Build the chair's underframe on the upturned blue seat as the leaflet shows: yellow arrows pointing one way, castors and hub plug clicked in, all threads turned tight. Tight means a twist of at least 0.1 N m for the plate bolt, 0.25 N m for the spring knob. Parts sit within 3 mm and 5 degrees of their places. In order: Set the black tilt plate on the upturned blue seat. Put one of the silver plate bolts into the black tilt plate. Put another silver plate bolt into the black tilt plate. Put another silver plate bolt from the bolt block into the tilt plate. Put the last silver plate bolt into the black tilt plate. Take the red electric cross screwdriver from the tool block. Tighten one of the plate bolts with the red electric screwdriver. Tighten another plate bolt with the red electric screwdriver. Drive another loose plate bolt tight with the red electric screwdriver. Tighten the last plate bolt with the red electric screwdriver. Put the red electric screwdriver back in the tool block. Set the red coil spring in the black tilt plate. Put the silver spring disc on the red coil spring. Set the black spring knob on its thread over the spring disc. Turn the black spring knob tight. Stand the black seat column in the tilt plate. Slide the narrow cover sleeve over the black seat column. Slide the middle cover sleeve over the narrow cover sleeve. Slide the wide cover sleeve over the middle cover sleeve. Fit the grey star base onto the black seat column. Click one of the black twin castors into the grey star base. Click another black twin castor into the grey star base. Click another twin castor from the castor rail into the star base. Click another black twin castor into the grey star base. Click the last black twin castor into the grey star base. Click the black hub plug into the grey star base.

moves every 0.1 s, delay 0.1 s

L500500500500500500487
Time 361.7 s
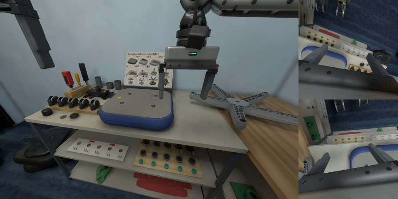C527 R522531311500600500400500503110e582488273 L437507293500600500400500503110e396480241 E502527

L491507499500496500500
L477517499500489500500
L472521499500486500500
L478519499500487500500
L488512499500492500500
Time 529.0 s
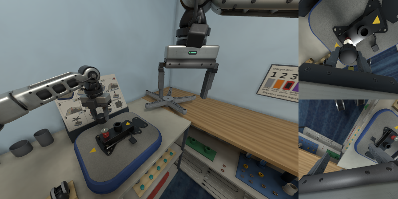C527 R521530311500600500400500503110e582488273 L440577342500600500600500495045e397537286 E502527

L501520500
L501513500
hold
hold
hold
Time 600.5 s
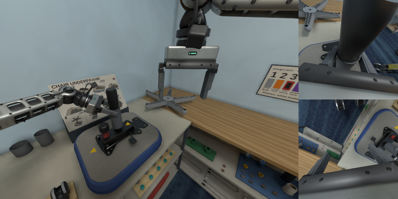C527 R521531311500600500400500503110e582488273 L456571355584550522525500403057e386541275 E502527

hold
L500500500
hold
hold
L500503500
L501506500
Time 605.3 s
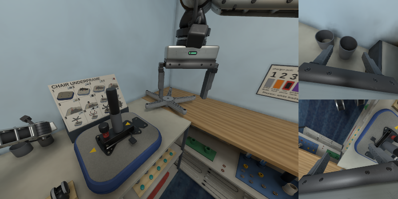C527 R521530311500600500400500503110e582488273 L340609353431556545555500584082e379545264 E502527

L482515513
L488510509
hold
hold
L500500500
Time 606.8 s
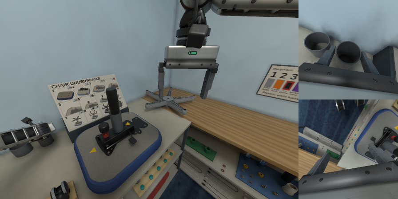C527 R521530311500600500400500503110e582488273 L331616358431557545555500584070e385551272 E502527

L500500500500500500497
hold
L500500500500500500497
hold
hold
L500500500500500500496
L500500500500500500508
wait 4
L502487499500502500500
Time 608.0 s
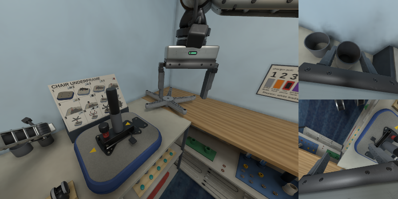C527 R521530311500600500400500503110e582488273 L331616358431557545555500584064e385551272 E502527

L505472498500506500500
L513459494501514500500
L523454490501521500500
L530451489500525500500
L535450491500526500500
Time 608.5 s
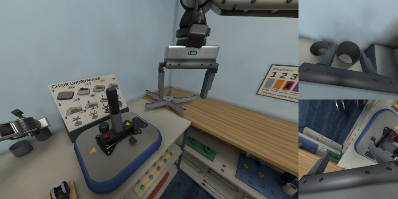C527 R521530311500600500400500503110e582488273 L338598355443556560573500569064e375542258 E502527

L538450492500525500500
L540451493500525499500
L542452494500526499500
L543453495500526500500
L545454496500525500500
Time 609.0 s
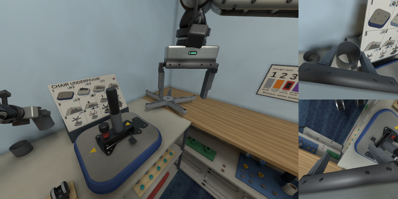C527 R521530311500600500400500503110e582488273 L357575351473557578594500533064e369536237 E502527

L546455497500525500500
L548456498500525500500
L549456499500525499500
L550457500500525499500
L550459500500525500500
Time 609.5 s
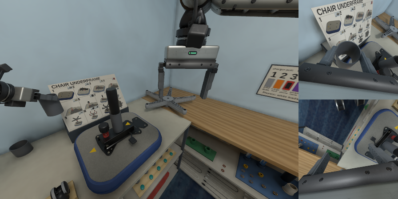C527 R521530311500600500400500503110e582488273 L384548349514557581599500483064e368535234 E502527

L551461500500525500500e505487522
L552462501501525499500e507482525
L553463502501524499500e509482530
L553465503500524500500e512484533
L554468504500524500500e516481537
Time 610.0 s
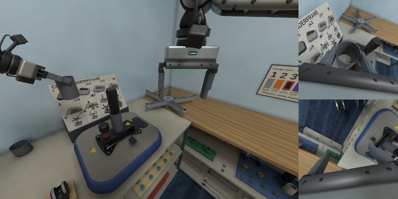C527 R522530311500600500400500503110e582488273 L412527350549556567581499441064e371528247 E502527

L555470504500524500500
L556473505500524500500
L556478506500524499500
L552488507500522499500
L545498507500519500500
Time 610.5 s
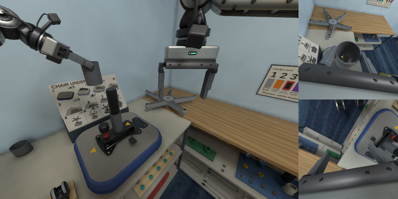C527 R521530311500600500400500503110e582488273 L442514352573556538547499412064e383518268 E502527

L531507505501515500500
L518514503501511499500
L507513501500507499500
L502508500
L501503499500501500500
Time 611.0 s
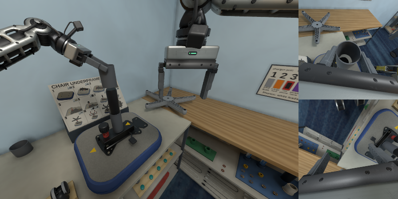C527 R521530311500600500400500503110e582488273 L454518354580555522526499404064e393519279 E502527

hold
hold
L499507502500500501500
L500514503501500502500
L500518502
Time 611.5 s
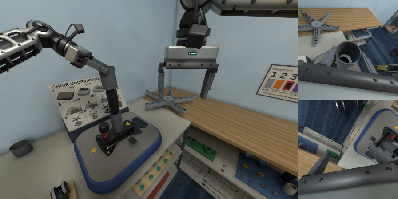C527 R521530311500600500400500503110e582488273 L454520355580556521526500403064e393519280 E502527

L500519501
L499529500e492509495
L499541500
L499547499
L499546499
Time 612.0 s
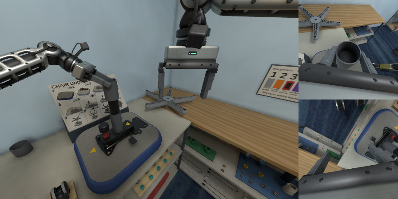C527 R521530311500600500400500503110e582488273 L454534355580557522526501403064e389525278 E502527

L499537500
L500526500
L500514500
hold
hold
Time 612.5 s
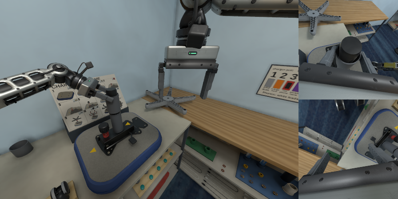C527 R521530311500600500400500503110e582488273 L454551355580557522526501403064e386532276 E502527

hold
hold
hold
L501499500
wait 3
L500501500
L500503500
L500505500
L500506500
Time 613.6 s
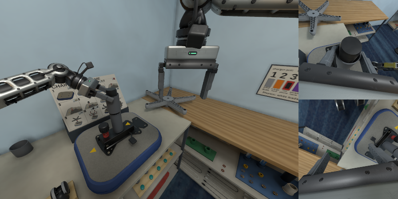C527 R521530311500600500400500503110e582488273 L454552355580557522526501403064e386532276 E502527

L500506500
L500506500
L500506500
L500506500
L500505500
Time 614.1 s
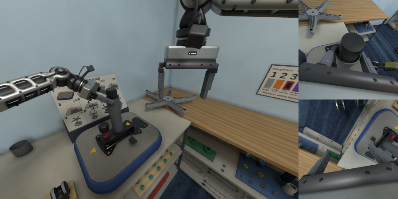C527 R521530311500600500400500503110e582488273 L454555355580557522526501403064e386534276 E502527

hold
hold
L500503500
L500517500
L499533500
